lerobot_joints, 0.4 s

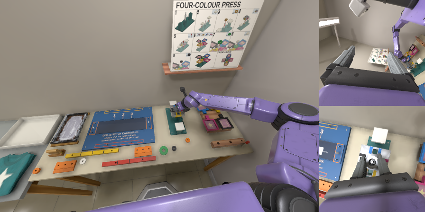R joints 97 56 67 107 54 54 26, 581 -205 974, 49 18 -85, 35 -94 0, 33. L joints 152 126 84 138 16 -74 80, 215 252 1434, 14 -97 20, 0 -20 -98, 94. Torso joints 827. Base. Head -8 49. Camera 128 -11 1540, 65 -10 -75, -15 -99 0
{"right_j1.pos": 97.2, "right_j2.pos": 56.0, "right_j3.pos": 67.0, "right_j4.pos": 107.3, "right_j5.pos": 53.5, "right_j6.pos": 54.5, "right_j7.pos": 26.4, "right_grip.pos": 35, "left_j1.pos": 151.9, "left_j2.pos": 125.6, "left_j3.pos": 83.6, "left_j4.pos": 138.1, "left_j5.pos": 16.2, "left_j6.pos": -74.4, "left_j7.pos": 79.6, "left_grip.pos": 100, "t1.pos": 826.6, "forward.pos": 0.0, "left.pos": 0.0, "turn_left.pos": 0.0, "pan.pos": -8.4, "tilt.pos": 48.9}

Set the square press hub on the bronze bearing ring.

{"right_j1.pos": 93.0, "right_j2.pos": 54.4, "right_j3.pos": 65.7, "right_j4.pos": 105.1, "right_j5.pos": 50.0, "right_j6.pos": 50.1, "right_j7.pos": 30.4, "right_grip.pos": 0, "left_j1.pos": 151.9, "left_j2.pos": 125.7, "left_j3.pos": 83.7, "left_j4.pos": 138.2, "left_j5.pos": 16.3, "left_j6.pos": -74.5, "left_j7.pos": 79.7, "left_grip.pos": 100, "t1.pos": 826.7, "forward.pos": 0.0, "left.pos": 0.0, "turn_left.pos": 0.0, "pan.pos": -8.4, "tilt.pos": 48.9}
